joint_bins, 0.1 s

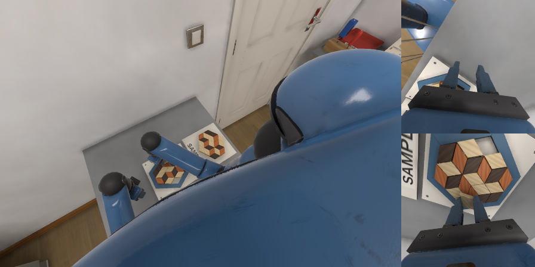R joints -33 2 109 0 -111 3, 386 -21 63, 1 0 -100, -50 87 0, 26. L joints -16 -16 127 0 -111 -44, 316 146 67, 0 0 -100, 87 49 0, 40. Torso joints 702. Base. Camera 83 -36 809, 38 -26 -89, -57 -82 0

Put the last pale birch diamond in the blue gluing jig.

121 120 137 128 126 120 61 138 128 128 129 128 120 109 128 128 128 128
